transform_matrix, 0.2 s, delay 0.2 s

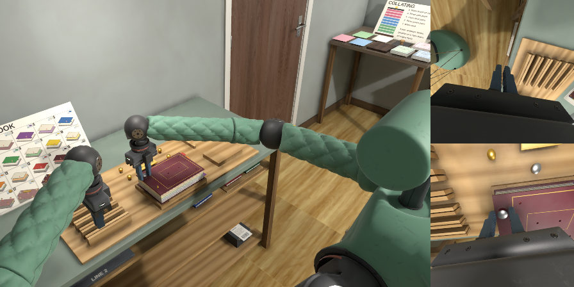R 893 96 896, 0 0 -100, 11 -99 0, 28. L 687 374 1004, 1 0 -100, 100 0 1, 6. Base. Camera -32 616 1733, 60 -57 -56, -70 -72 -1
right matrix: 0.994 0.114 0.004 0.893 0.114 -0.993 -0.004 0.096 0.003 0.004 -1.000 0.896; gripper: 0.028
left matrix: 0.001 1.000 0.006 0.687 1.000 -0.001 -0.003 0.374 -0.003 0.006 -1.000 1.004; gripper: 0.006
base: 0.000 0.000 0.000

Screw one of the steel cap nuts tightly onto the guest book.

right matrix: 0.541 0.841 0.003 0.892 0.841 -0.541 -0.003 0.096 -0.001 0.004 -1.000 0.895
left gripper: 0.008
